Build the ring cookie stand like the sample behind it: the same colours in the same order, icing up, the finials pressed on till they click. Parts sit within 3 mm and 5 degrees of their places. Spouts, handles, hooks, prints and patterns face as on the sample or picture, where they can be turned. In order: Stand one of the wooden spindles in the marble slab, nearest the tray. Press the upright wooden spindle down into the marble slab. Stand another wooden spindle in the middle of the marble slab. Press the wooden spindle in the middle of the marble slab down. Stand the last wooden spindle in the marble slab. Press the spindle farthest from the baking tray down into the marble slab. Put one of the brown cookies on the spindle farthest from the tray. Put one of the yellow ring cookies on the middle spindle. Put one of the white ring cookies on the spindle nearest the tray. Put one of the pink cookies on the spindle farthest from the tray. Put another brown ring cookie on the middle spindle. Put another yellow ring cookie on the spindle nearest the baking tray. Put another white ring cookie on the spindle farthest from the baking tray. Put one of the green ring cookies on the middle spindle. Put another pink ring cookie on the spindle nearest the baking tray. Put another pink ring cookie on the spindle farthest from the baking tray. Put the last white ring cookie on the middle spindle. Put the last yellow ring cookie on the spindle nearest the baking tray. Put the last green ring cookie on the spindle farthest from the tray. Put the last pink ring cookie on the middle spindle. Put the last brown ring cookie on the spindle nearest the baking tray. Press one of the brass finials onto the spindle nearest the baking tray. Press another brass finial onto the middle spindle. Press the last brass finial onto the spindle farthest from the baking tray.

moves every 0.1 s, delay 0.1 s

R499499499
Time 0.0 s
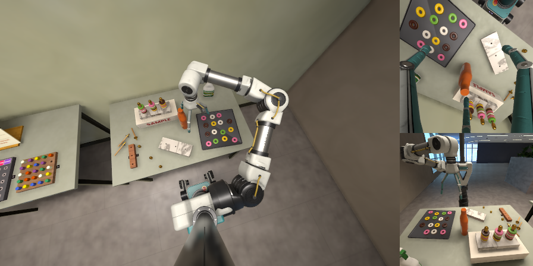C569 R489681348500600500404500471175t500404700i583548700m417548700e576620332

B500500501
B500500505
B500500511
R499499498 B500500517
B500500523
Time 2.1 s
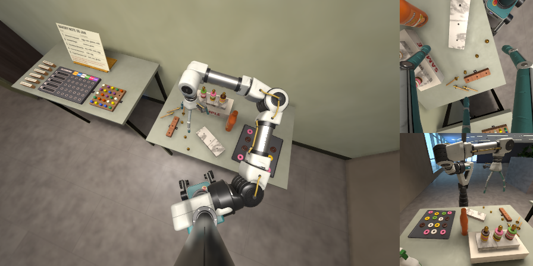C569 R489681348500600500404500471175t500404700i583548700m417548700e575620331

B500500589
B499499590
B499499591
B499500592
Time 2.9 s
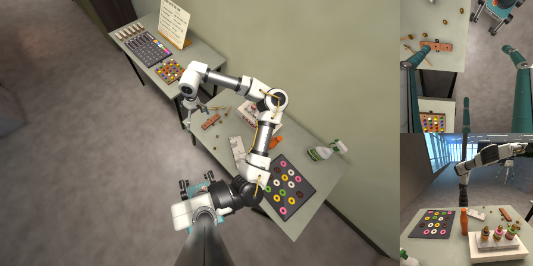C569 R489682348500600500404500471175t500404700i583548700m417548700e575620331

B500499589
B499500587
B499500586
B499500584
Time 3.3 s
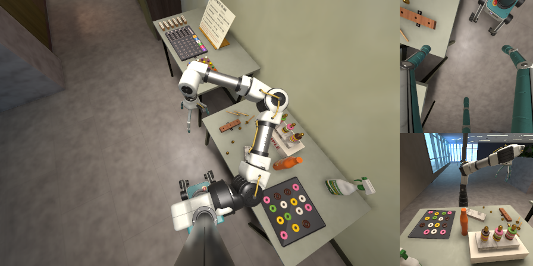C569 R489681348500600500404500471175t500404700i583548700m417548700e575620331

B500499581
B500499577
B499500574
B499500571
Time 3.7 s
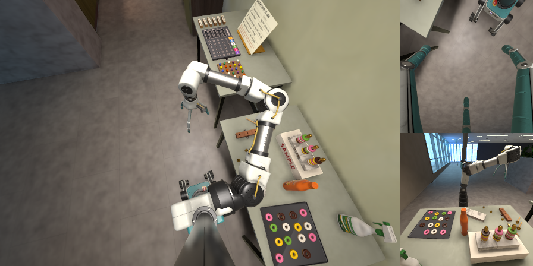C569 R489681348500600500404500471175t500404700i583548700m417548700e576620332

B499500567
B500500563
B500500559
B500499554
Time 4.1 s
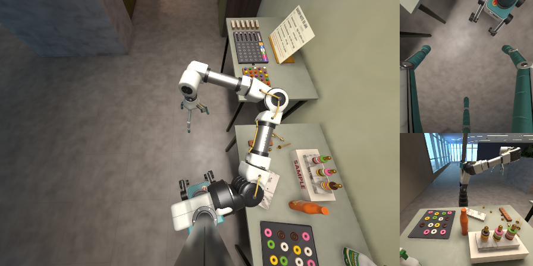C569 R489681348500600500404500471175t500404700i583548700m417548700e576620332

B499499549
B499500544
B499500540
B500500534
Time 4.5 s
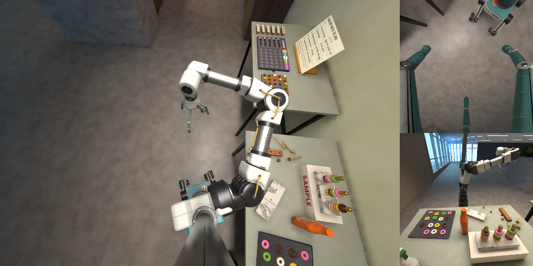C569 R489681348500600500404500471175t500404700i583548700m417548700e576620332

B500500529
B500500523
B500500517
B500500511
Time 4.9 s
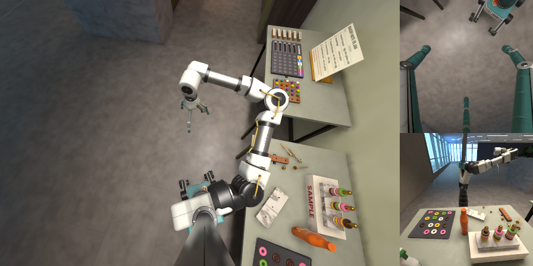C569 R489681348500600500404500471175t500404700i583548700m417548700e576620331

B500500506
hold
hold
R514503493500497500500t500501500i499500500m501500500
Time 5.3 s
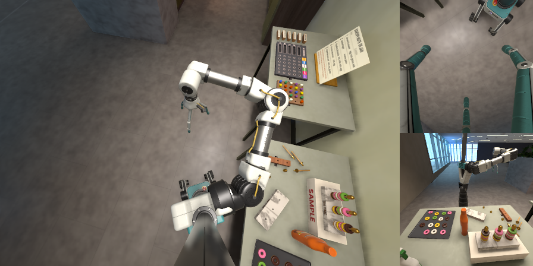C569 R489681348500600500404500471175t500404700i583548700m417548700e576620332

R530508488500494500500t500507500i494497500m506497500
R549513481500490500500t500512500i490494500m510494500
R561516477500488500500t500511500i490494500m510494500
R568518474500486500500t500511500i491494500m509494500
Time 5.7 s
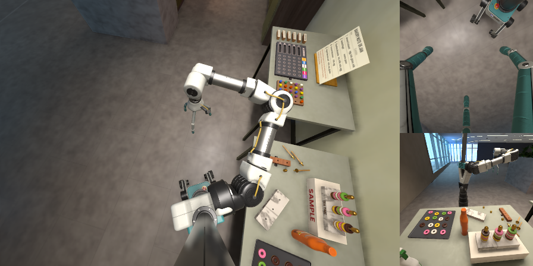C569 R496683345500600500406500466164t500412700i576544700m424544700e583622330

R571519473500486500500t500511500i491494500m509494500
R572519472500486500500t500511500i491495500m509495500
R572520472500486500500t500511500i490495500m510495500
R571520472500485499500t500511500i490495500m510495500e564529449
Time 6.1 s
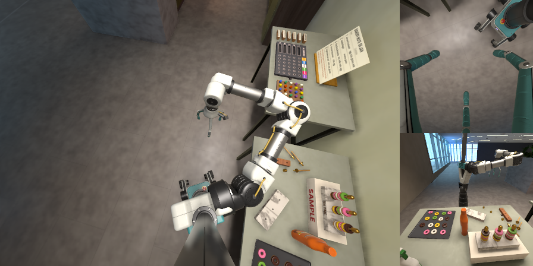C569 R517689338499600500412499453134t500427700i564537700m436537700e603630321

R571520472500485499500t500511500i490495500m510494500e563531442
R571520473500485499500t500511500i490494500m510494500e560532436
R571520473500486500500t500511500i490494500m510494500
R571519473499486500500t500511500i490494500m510494500
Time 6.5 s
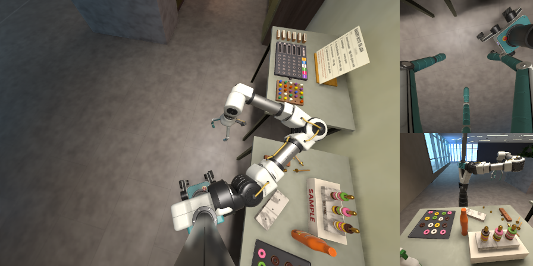C569 R538696330499600501420499440105t500442700i551530700m449530700e622639305

R571519472500487500500t500512500i490494500m510494500
R571519472500487499500t500512500i490494500m510494500
R571520472500488499500t500512500i490494500m510494500
R572520472500488499500t500512500i489494500m511494500e522539411
